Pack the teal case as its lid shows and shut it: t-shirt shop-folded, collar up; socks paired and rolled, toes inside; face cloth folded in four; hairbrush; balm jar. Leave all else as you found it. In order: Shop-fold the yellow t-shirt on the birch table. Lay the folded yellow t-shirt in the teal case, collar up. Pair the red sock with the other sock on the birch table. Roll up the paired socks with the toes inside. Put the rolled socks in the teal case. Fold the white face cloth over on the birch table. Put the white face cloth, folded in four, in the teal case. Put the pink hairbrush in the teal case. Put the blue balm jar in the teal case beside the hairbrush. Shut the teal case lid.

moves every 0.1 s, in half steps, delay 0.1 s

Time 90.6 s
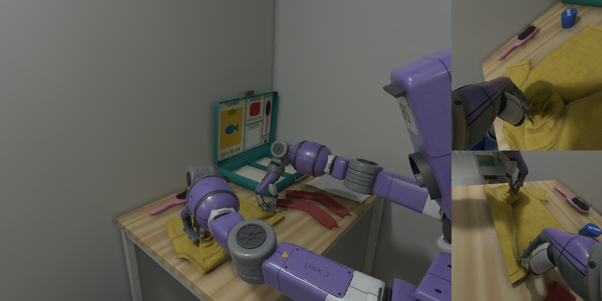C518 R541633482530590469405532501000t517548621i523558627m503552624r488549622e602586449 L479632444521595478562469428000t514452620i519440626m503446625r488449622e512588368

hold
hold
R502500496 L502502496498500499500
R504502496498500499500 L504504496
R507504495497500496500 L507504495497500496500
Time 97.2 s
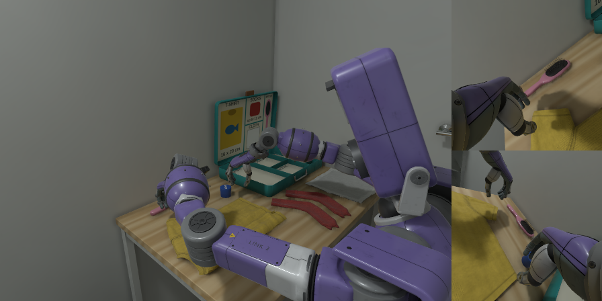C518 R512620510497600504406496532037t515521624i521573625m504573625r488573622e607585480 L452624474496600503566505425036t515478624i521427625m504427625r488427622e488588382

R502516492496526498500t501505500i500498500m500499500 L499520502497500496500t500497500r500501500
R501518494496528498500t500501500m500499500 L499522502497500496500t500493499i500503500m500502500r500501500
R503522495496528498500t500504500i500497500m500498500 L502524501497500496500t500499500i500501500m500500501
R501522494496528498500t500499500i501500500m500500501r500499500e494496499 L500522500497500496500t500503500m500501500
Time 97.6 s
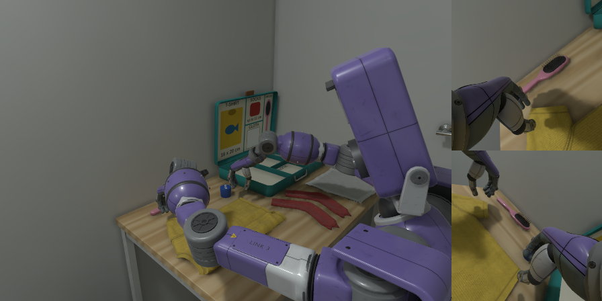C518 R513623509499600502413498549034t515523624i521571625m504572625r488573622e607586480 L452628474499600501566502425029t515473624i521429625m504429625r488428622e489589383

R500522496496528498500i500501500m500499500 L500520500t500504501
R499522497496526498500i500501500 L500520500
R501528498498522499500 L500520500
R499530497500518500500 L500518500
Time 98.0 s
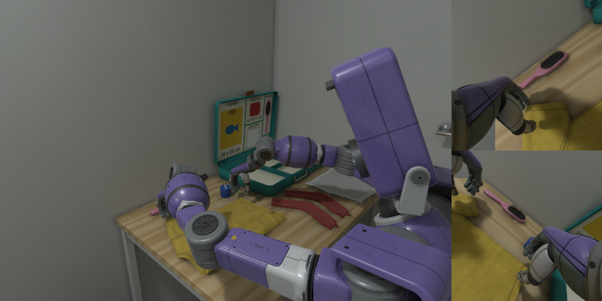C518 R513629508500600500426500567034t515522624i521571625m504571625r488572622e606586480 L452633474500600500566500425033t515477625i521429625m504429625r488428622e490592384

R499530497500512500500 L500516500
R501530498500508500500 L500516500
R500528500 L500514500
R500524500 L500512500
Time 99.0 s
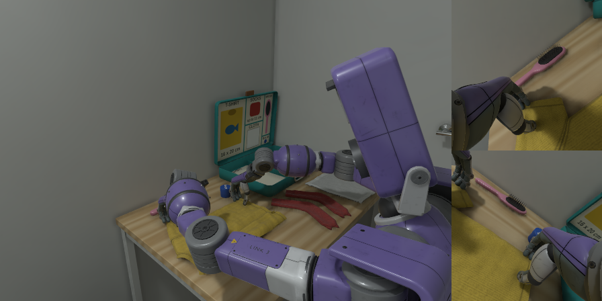C518 R513637508500600500430500572033t515523624i521571625m504571625r488572622e605590480 L452637474500600501566500425033t515477625i521429625m504429625r488428622e490594384

R504502496t501516496i500492498m500496499 L503502495t501484497i500507499m500504499
R504502496t503528491i499485496m500492498r500496500 L505504494t502474492i500514496m500507497r500504500
R504502496t504531487i499482494m500490497r500497500 L505502494t503469487i500518494m500510497
R506500496t503523490i500486495m500491497r500497500 L505500494t503477489i499515495m500509497r500503500
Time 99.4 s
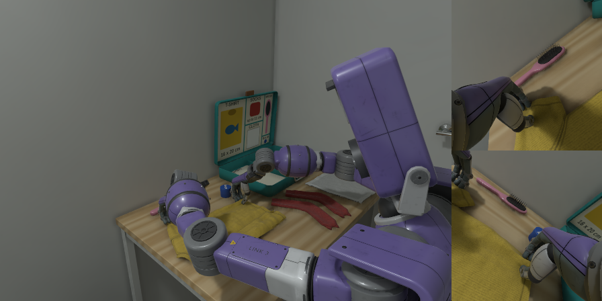C518 R514637507500600500430500572010t516539620i521562623m504566624r488566622e606590480 L453637473500600501566501425011t516461621i521437624m504434624r488434622e489595382

R507500495i500487496m500493498r500496500 L505500494t502487494i499511497m501507499r500504500
R505500494i499486495m500495499r500496500 L505500494t502489495i499511496m501505499r500504500
R505500494t502516492i499484494m501495499r500496500 L504500496t503489495i500513496m500504500r500504500
R505500494t502517492i499483494m501495499r500496500 L504500496m500504499r500504500
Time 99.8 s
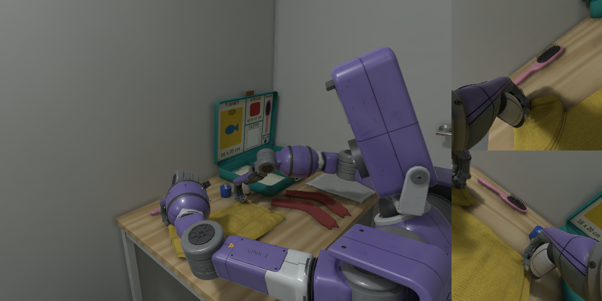C518 R515637506500600500430500572000t517548618i521560624m504557622r488561622e608590480 L454637472500600501566500425000t516448616i520442623m505443622r488438622e488595380

R505500494m501494499 L505500494t503487494i499515495m500505499r500504500
R505500494t503519490i499481493m500493498r500497500 L505500494t503486493i499516494m500505499r500504500
R504502496i500480492m500493497r500497500 L504500496t499516507i500498501m500497503r500501500
R504502497t503518491i500481493 Lt500512506r500501500
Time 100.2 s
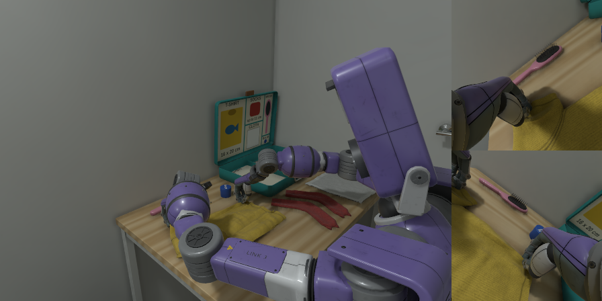C518 R516637504500600500430500572000t516548619i520560625m504556624r488557622e609590481 L455637471500600501566501425000t516447617i521443624m504445623r488443622e487595378

Rt502516492i498482493m500494498r500498500 L501502498t501499501i499506498m500501500r500502500
Rt501513494i496485494 Lt500507503i500500501m500500501r500499500
Rt502516492i497483493m501493498r500498500 Lt500500501i499500500m500501500r500502500
Rt503520489i498480492m501492497 Lt501487495i499507498m500504499r500502500
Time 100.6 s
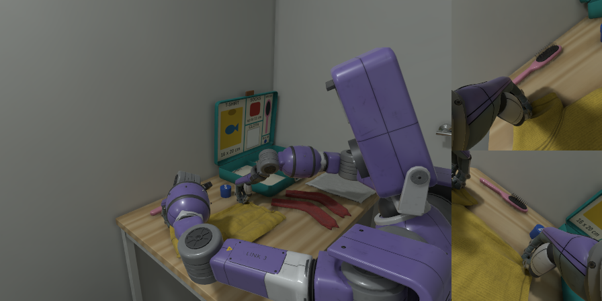C518 R517637504500600500430500572000t516549619i521558625m503555624r488554622e609590481 L456637470500600501566501425000t515458623i521444625m504444625r488444622e487596378

Rt504522488i499479491 Lt504472485i499515493m500508496r500503500
Rm501491496r500499500 Lt504471483i499518492m500509496r500502500
hold
Rt506523487i503478490 Lr500501500
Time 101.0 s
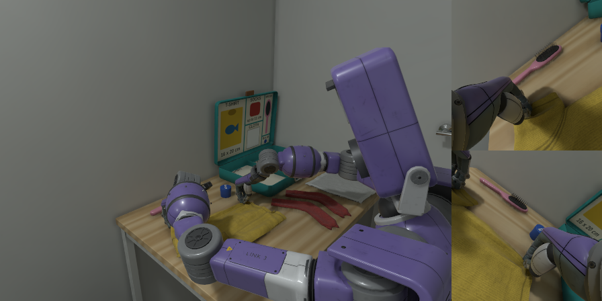C518 R517637504500600500430500572000t514549620i517558625m503555624r488552622e609590481 L456637470500600501566500425000t513450621i517444624m503448623r488447622e487596378

hold
hold
Rr500499500
Rm500490495
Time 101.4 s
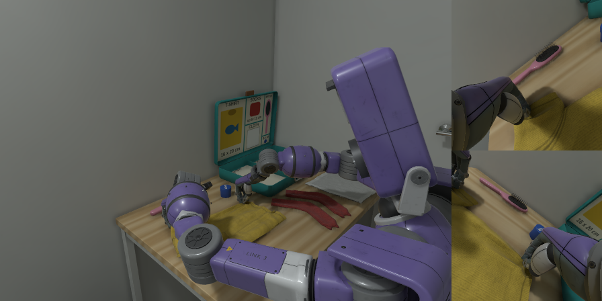C518 R517637504500600500430500572000t516549620i520558625m504555625r488551622e610590481 L456637470500600501566500425000t513450620i517443625m503448624r488448622e487596378

hold
R500498500 L500496500
R500492500504500502500e504490502 L501484498501500503500
R500484500506500505500 L501474498503500504500e494484490
R503480499505500507500i499477490 L504468497504500504500
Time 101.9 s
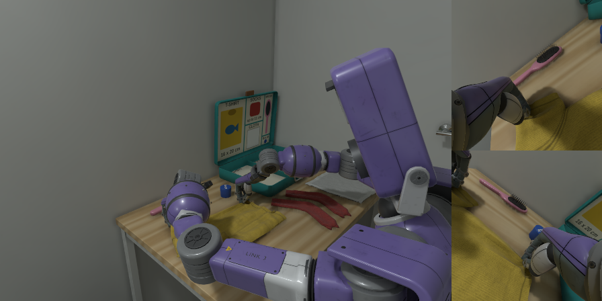C518 R517636504499600502430498572000t516549620i520558625m503555624r488551622e610590481 L456635470499600501566501425000t513450620i517443625m503448624r488448622e486595378

R503478499507500508500 L506466496506500505500t502508504i504500501m501499502r500503500
R504480497509500509500m501490495 L505468494506500505500t502506504i504503501m501502502r500505500
R504480497511500510500t503522487r500499500 L509466491506500505500t501504503i503504500m501503501
R506482496511500510500 L513468488505500507500t500500502i501507500m500503500r500500499
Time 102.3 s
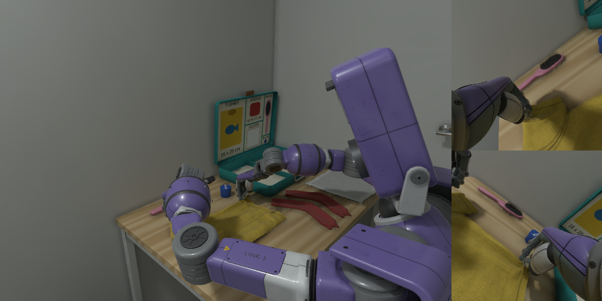C518 R517631504492599509431488571000t517551620i525556625m503552624r488551622e614588482 L457627469494600506566508425000t515455624i521444626m504449626r488452622e484592373

R507486495509500509500 L513474487505500507500t500497499i500504499m500502499r500497500
R504492496506500505500 L510484489504500504500t500498499
Rt502523487 L504494496t500501499i500504499m500500499
Lt500497498i499506498m500501499
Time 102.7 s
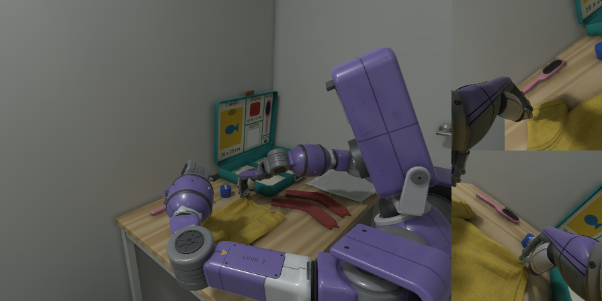C518 R518629503487598514431481570000t517551620i525556625m503552624r488550622e617589482 L459623467491599509565513425000t515455624i521445626m504449626r488450622e482591370

Ri494478490r500499500 Lt500497499
Lt500496499i499505498
Rt503522486m502491496 Lt501496499
Ri496477489
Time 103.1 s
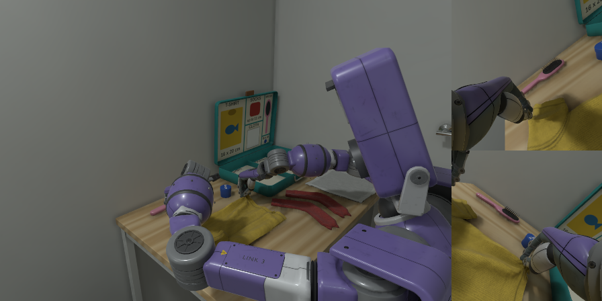C518 R518629503487598514431482570000t516552620i523557626m503553624r488549622e617589482 L459623467491599509565513425000t515456624i521447626m504449625r488449622e482591370

hold
Rt503522486 Lt501497499i500505499
Li500504499
Rm501490495
Lt500498499
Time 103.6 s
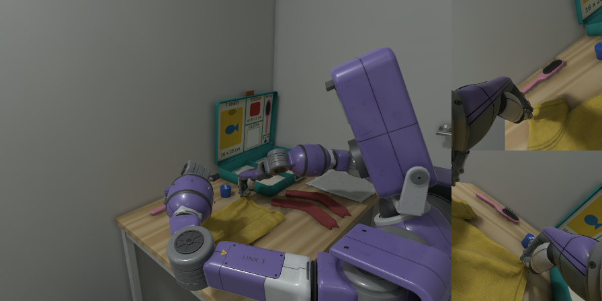C518 R518629503487598514431482570000t517552620i523557626m504553624r488549622e617589482 L459623467491599509565513425000t515457624i521447626m504450625r488449622e482591370

hold
hold
Lt500497499
hold
hold
hold
hold
hold
Li500503499
hold
hold
hold
hold
hold
hold
hold
hold
hold
hold
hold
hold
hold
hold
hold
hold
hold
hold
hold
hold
Li500503499
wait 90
Li499504499
hold
hold
Li500503499
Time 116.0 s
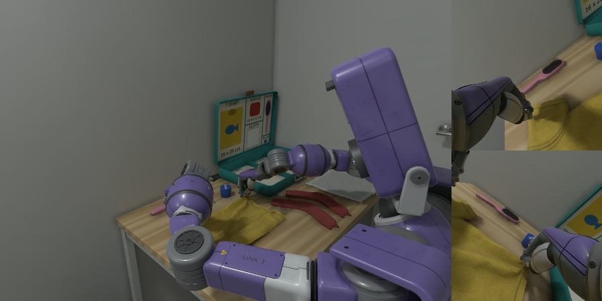C518 R518629503487598513431482570000t517552620i523557626m504553624r488549622e617589482 L459623467491599509565513425000t515457624i522448626m504450625r488449622e482591370

Lt500498499
hold
Lt500497499
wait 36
L499500502
Lt500498499i499502499r500499500
L498500504498500499500t500504500i500495500m500496500r500495500
L496502503i500498499m500497500r500497500
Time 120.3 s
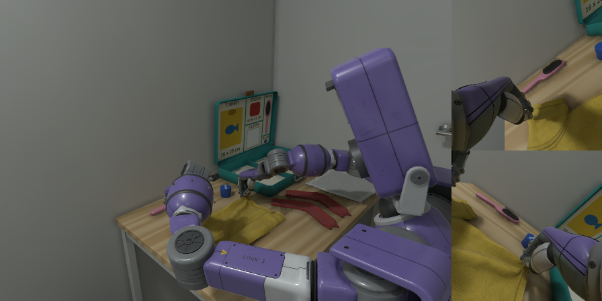C518 R518629503487598514431482570000t517552620i523557626m504553624r488549622e617589482 L459623467491599508565512425000t515457624i522446626m504449625r488448622e483591370

L496502503499500497500t500510501i500493500m500491501r500492500
L496504503497500496500t500505500i500498500m500496500r500497500
L496504504t500508500i499493500m500493500r500493500
L496504504498500499500t500502500i499498500m500498500r500498500
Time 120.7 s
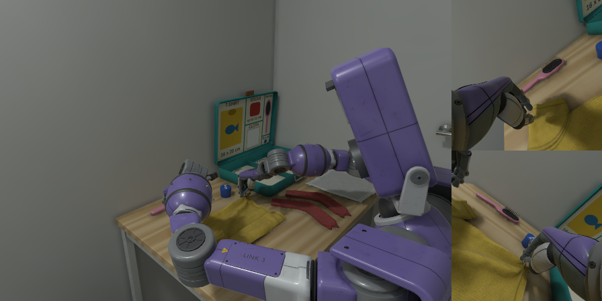C518 R518629503488598514431482570000t517552620i523557626m504553624r488549622e617589482 L458624468493600507566510425008t515465624i522442626m504442625r488442622e483591371

L496506504499500497500t500506500i500494499m500493500r500493500
L496508504497500496500t500502500i500498500m500497500r500497500
L496510504t500507500i500493500m500493500r500492500
L496510504498500499500t501503500i500497500m500498500r500497500
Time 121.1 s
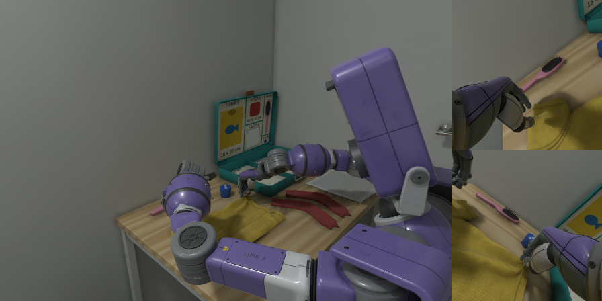C518 R518629503488598514431482570000t517552620i523557626m504553624r488549622e617589482 L457625469495600505566507425020t514471624i521435625m504435625r488435622e484591374

L494510504499500497500t501507500i500493500m500493500r500493500
L494512504497500496500t500502500i500498500m500498500r500498500
L494516504t500507500i500494500m500493500r500494500
L496522504t500503500i500498500m500498500r500498500
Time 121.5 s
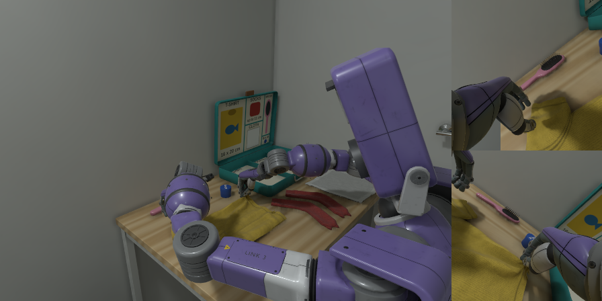C518 R518629503488598514431482570000t517552620i523557626m504553624r488549622e617589482 L456628470497600504566505425030t515476624i521430625m504431625r488430622e485592375

L496524504t500505500i500495500m500495500r500495500
L496526503498500499500
L497526501
L500522500
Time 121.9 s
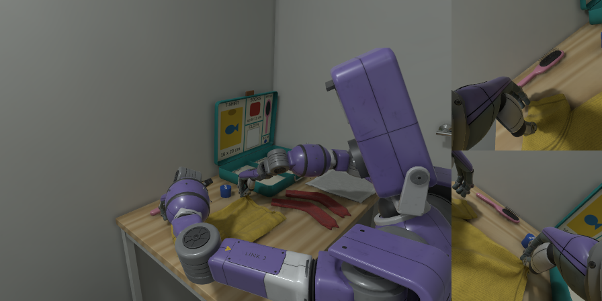C518 R518629503487598514431482570000t517552620i523557626m504553624r488549622e617589482 L455634470497600503566504425041t515481624i521425625m504425625r487424622e486595376

L500520500
L500518500
L500512500
hold
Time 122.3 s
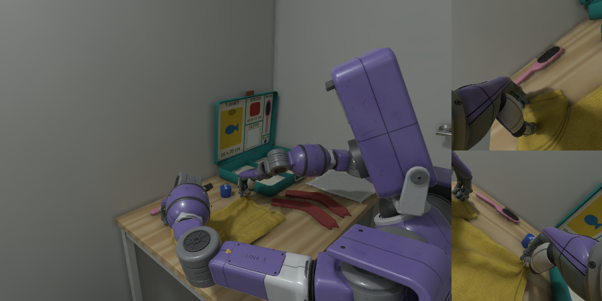C518 R518629503487598514431482570000t517552620i523557626m504553624r488549622e617589482 L455637470497600503566504425041t515481624i521425625m504425625r487424622e486596376

hold
L501504498t500498501i500503500m500503500r500503500
Lt501490499i500506499m500503499r500506500
L502506496t502477494i499513497m500507498r500506500
L502506496t504465488i499520495m500511497r500505500
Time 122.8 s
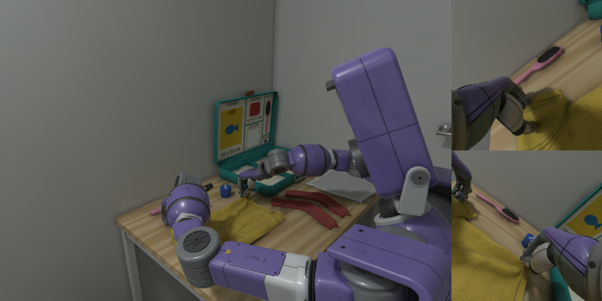C518 R518629503487598514431482570000t517552620i523557626m504553624r488549622e617589482 L455637470497600503566504425032t515475624i521430625m504428625r487428622e486596376

L502502496t503470488i499518495m501511497r500504500
Lt502482492i500513496m501509498r500506500
L504500497t502485493i500514495m500506499r500506500
L504500497t502484493i500515495m500506499r500506500
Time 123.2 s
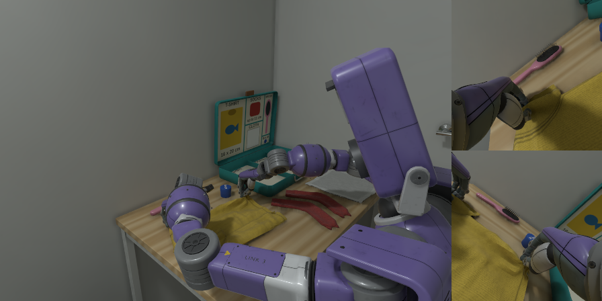C518 R518629503487598513431482570000t517552620i523557626m504553624r488549622e617589482 L456637469497600503566504425000t517453618i521439623m504439622r487436622e485597375

L504500497t502483492i499517495m500507499r500504500
Lt502482491m500507498r500504500
L502502496t502481490i499520493m500508498r500504500
L502502496t503480490i500520492
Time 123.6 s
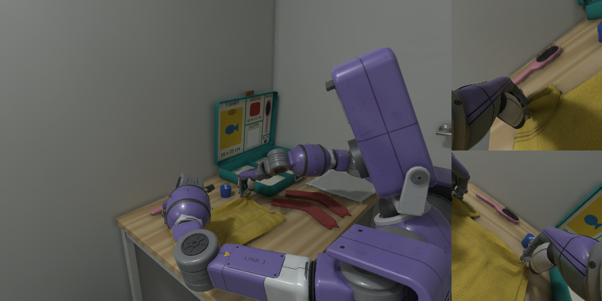C518 R518629503487598514431482570000t517552620i523557626m504553624r488549622e617589482 L456637469497600503566504425000t517453619i520439625m504442623r487441622e485597374

Lt503479489i500521492m500508498r500503500
hold
Lt503478488i501522491m501508497r500502500
Lt504477488i502523491r500502500
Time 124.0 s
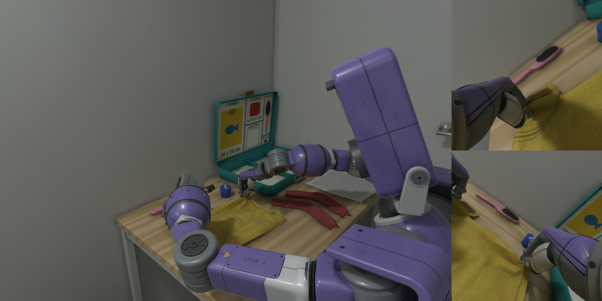C518 R518629503487598514431482570000t517552620i523557626m504553624r488549622e617589482 L457637469497600503566504425000t516453620i518439625m503444624r487444622e485597374

Lm501508497
hold
Lt503476487i501524490m500508496r500502499
hold
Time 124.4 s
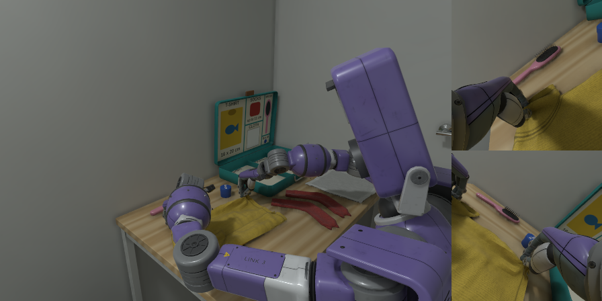C518 R518629503487598514431482570000t517552620i523557626m504553624r488549622e617589482 L457637469497600503566504425000t517453620i517439625m504445624r487446622e485597374

Lr500501500
hold
R500498500 L498500499
R503494499503500504500 L501490498502500501500
R505490498506500505500 L504480497504500502500i504525490
R507490495508500506500 L504472497504500504500
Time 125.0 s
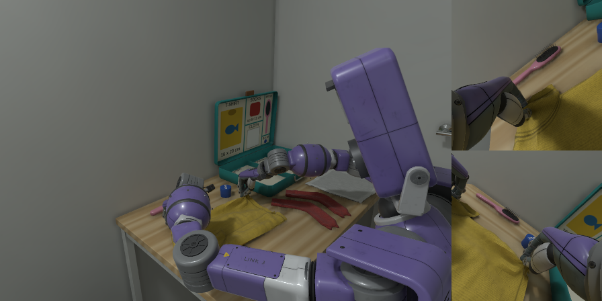C518 R518628503486598514432480570000t517552620i523557626m504553624r488549622e617589482 L457636468497600504566505425000t517453620i516439625m503445624r487447622e484597374

R507492495508500506500 L504470496504500504500e493484487
R508494493508500506500 L508472493504500504500t502476486m501507497r500501500
R509494491510500507500 L509474491504500504500
R510494489509500509500 L513472488506500505500
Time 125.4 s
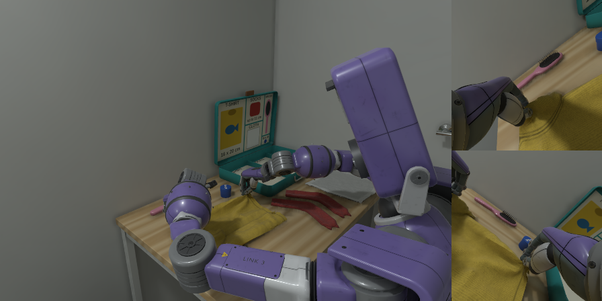C518 R519626502481596521433472568000t517552620i523557626m504553624r488549622e621589483 L458630467493599507565510425000t519453621i519439626m504447624r487448622e483594370

R513494488509500509500 L513472484508500506500t501475486m500507496
R513496487509500509500 L517472479512500508500i501526489
R514498485509500509500 L522476473511500510500
R514502485510500507500 L526480471511500510500m501507497
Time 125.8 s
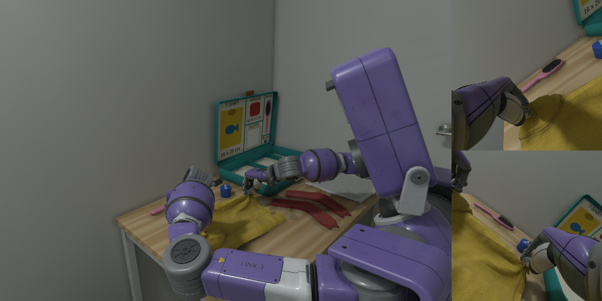C518 R522625500475593528435463566000t517552620i523557626m504553624r488549622e626591483 L461624464488598515565519426000t519452621i520438626m503447623r487448622e480594363

R517506484510500507500 L529484470511500510500r500501500
R517508484509500509500 L528492467511500510500e492504458
R515508483509500509500 L527500469513500511500t500475485i499527489m501506497e493508456
R514510485510500507500 L529506470513500511500e496514460
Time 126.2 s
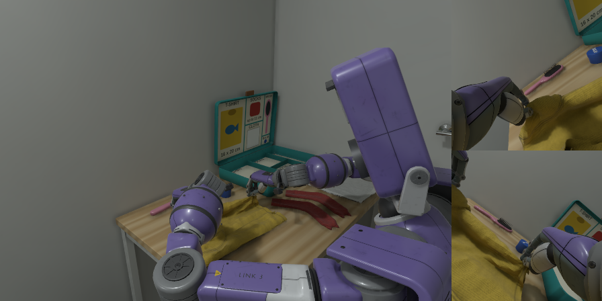C518 R525626496469589534438454563000t517552620i523557626m504553624r488549622e630594482 L467620457480595523563531428000t520452621i520438626m504448623r487449622e478595353

R514512485508500506500 L530510468513500511500e497518461
R513512487508500506500 L529508470513500511500m500506497e498514463
R511512487508500506500 L525512472511500510500t499474485r500501500
R508512488506500505500 L521514477511500510500
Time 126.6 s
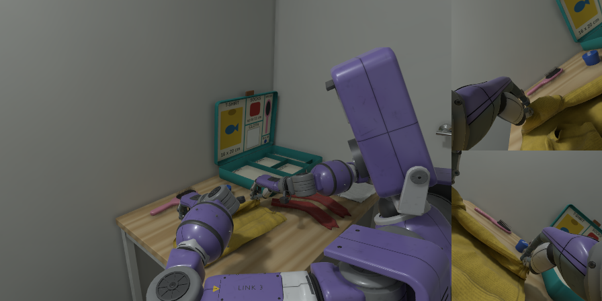C518 R528627494465585539440448560000t517552620i523557626m504553624r488549622e632597482 L472622451473591531560541432000t521453621i522439627m505449623r487449622e478598347

R507512490504500504500 L517516479509500509500i497527488
R509514491506500505500 L517518479509500509500
R508512493506500505500e505506498 L515522483507500508500t499474485
R505514494504500504500 L513524484508500506500
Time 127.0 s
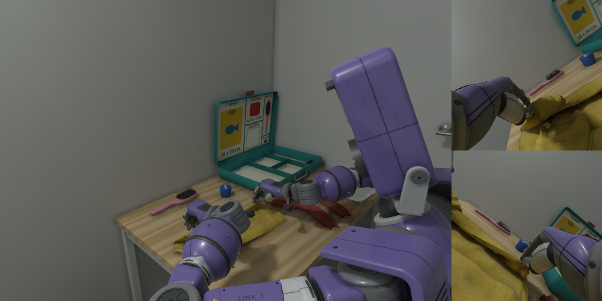C518 R530630491461581544442442557000t517552620i523557626m504553624r488549622e634600481 L476625446466586539557552436000t521452621i523439627m504451622r487450622e478603341

R505512494504500504500 L511522487508500506500
L506514492504500504500m500505498
hold
Lt499473485i496528488
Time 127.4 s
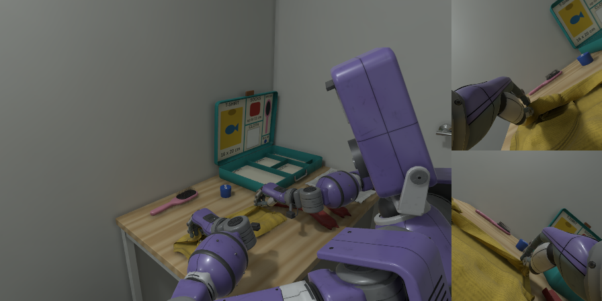C518 R530632490459579546444439556000t517552620i523557626m504553624r488549622e635601481 L478629444463582542554557438000t522452621i523439627m504452622r487450622e479605338

Lr500501500
Lt499473484
R496502503 L499500502m501503498
R495504506502500501500 L499502502502500501500
R494504508503500504500 L498504504
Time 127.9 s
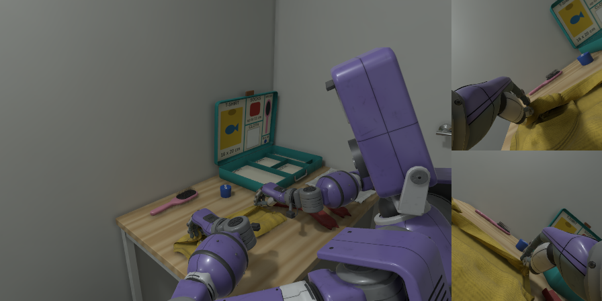C518 R530632491459579546444439556000t517552620i523557626m504553624r488549622e634602481 L478629444463583542555556438000t522452621i523438627m504453622r487451622e479606338

R493504510 L496504503502500501500
R490504511502500501500 L496504503501500503500
R490502511504500502500 L496504503501500503500
R491502509503500504500 L498504504
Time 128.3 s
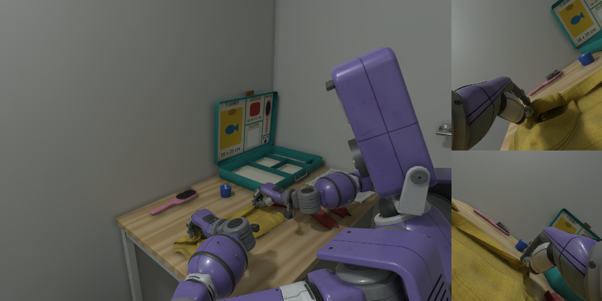C518 R528633493458578547445437555000t517552620i523557626m504553624r488549622e634603481 L477630445462582543554558439000t522452621i523438627m504453622r487451622e479606339

R491504509503500504500 L498504504502500501500
R492504507 L496504503
R495502506502500501500 L496504503502500501500
R497500505
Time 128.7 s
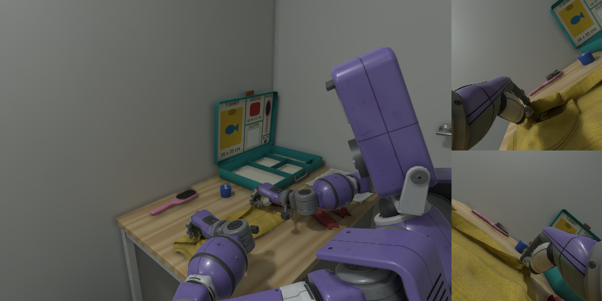C518 R526634495457576548446435554000t517552620i523557626m504553624r488549622e633604481 L476631446461581544553559439000t522452621i523438627m504453622r487451622e479607339

hold
hold
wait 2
R499500502495500497500 L499498502494500495500
R499500502488500492500 L496498503489500490500
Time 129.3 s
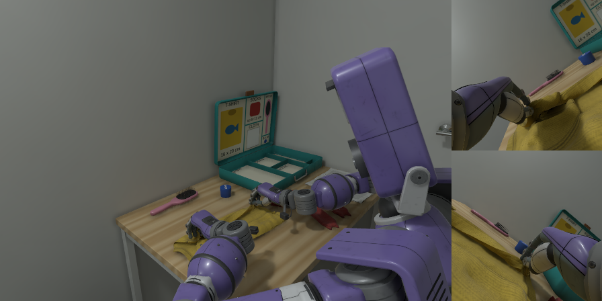C518 R526634495457576548446435554000t517552620i523557626m504553624r488549622e632603481 L476631446461581544554559439000t522452621i523438627m504453622r487451622e479607339

R499498502486500488500 L496496503486500488500t497481490i496524491m500501499r500498500e493474510
R497498501486500488500 L498498504486500488500t495498499i497514496m500495502r500495500
R497496501485500490500t502514492i497482492m501493497r500502500e496478504 L498496504487500487500t495510503i500507498m500492503r500493500
R497496501485498490500t499498500i498492497m500499499r500506500 L498498504485500486500t494513503i503505498m500490503r500493500
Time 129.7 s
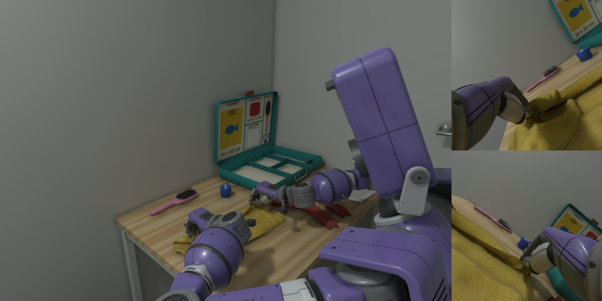C518 R526634495463584540441446560000t517552620i523557626m504553624r488549622e631600482 L476631446468588535558547434000t521453622i519439627m504451623r487448622e478602342

R497496501484498487500t498486504i499500499m500504501r500508500 L496496504485500486500t494513502i501502498m500490502r500494500
R497498501483500485500t498484505i498500499 L496498507485500486500t496508501i501500499m500495501r500497500
R496496503484500483500t498481504i499505500m500507500r500506500 L496496507485500486500t499505500i500495500m500496500r500496500
R495496502484500483500t500492501i499503500m500503500r500503500 L496498507485500486500t501501500i500496501m500499500
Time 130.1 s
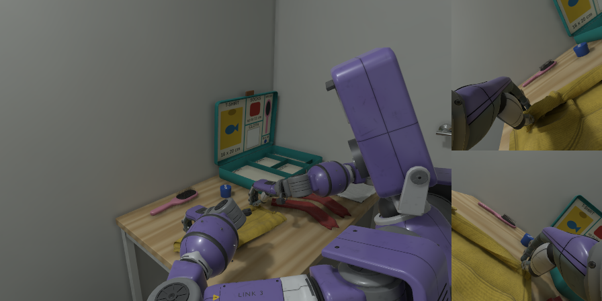C518 R526633495472591529436459566003t515538624i521557625m504557625r488557622e629595482 L476630447478594525562533429011t514468625i521443625m504440626r487441622e478599346

R495496502484500483500t500494500i500505500m500505500r500505500 L496498507484500487500t501503500i500494501m500496500r500495500
R495496502484500483500t500499500i500503500m500502500r500503500e475474501 L498498508483500485500t501501500i500497500m500498500r500497500
R495496502482500482500t500496500i500506500m500505500r500506500 L498498508481500484500t500505500i500494500m500495500r500494500
R495494502482500482500t500498500i500503500m500502500r500503500 L499500506481500484500t500501500i500499500m500499500r500499500
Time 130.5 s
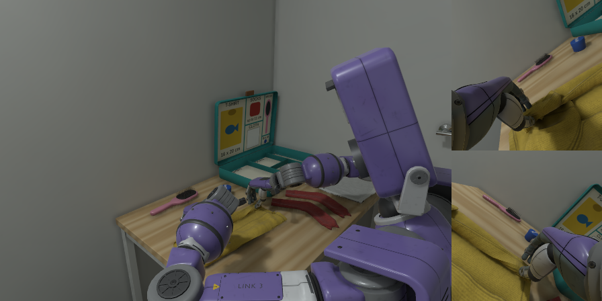C518 R525633495482597519433474569015t515531624i521561625m504562625r488562622e625592483 L475630448487598514565519426018t515470625i521437625m504437625r487436622e478597350

R493496501480500481500t500495500i500505500m500505500r500505500 L500500504480500481500t500504500i500496500m500496500r500496500
R495498502480500481500t500497500i500502500m500502500r500502500 L501500503479500480500t500502500i500499500m500498500r500499500
R496500498480500481500t500496500i500504500m500504500r500503500 L504498502479500480500t500504500i500496500m500496500r500496500
R499502497481500479500i500502500 L508500497478500482500t500501500i500499500m500499500r500499500
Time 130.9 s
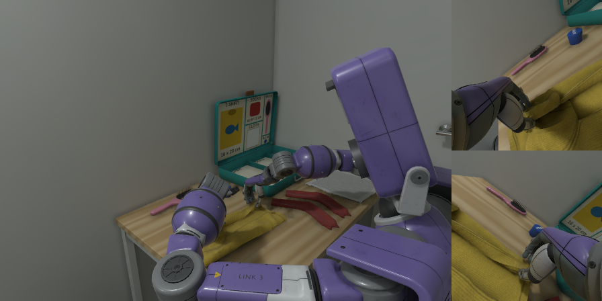C518 R524632495496600504430494571024t515527624i521567625m504566625r488567622e620588482 L476630448501600499566499425025t515473625i521433625m504433625r487432622e479594356

R502500496479500479500t500497500i500503500m500503500r500503500 L512500490483500485500t500502500i500498500m500498500r500498500
R504500491480500481500 L515498483487500489500e500488504
R513500484485500486500 L522498473491500491500e496488489
R521500477489500490500 L530498468492500494500
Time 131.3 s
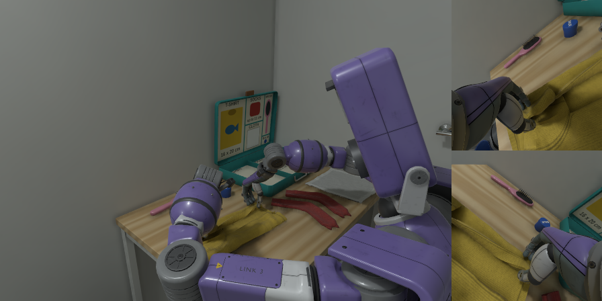C518 R526633493511599488431517570031t515524624i521570625m504570625r488570622e613586481 L479630445513598485565480426030t514476625i521431625m504430625r487430622e479591360

R526500471493500492500e513490502 L531496464496500496500
R529500470496500494500 L530498466497500496500
R529498470497500496500 L530500468
R527500469 L530502468498500499500
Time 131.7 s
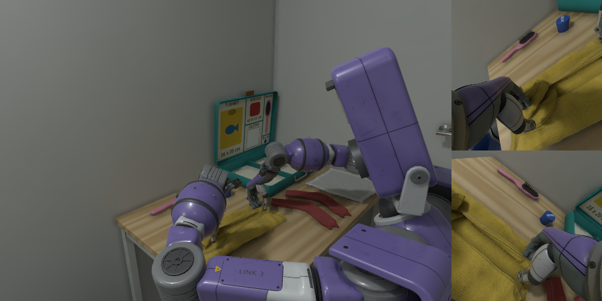C518 R531632486517597483432523570031t515524624i521570625m504570625r488571622e616585482 L486629438516597482564476427030t514476625i521431625m504430625r487430622e478592355

R525502472 L529502470
R521500477 L526502471
R515496483502500501500 L521500477
R512492486 L516500481500500500500
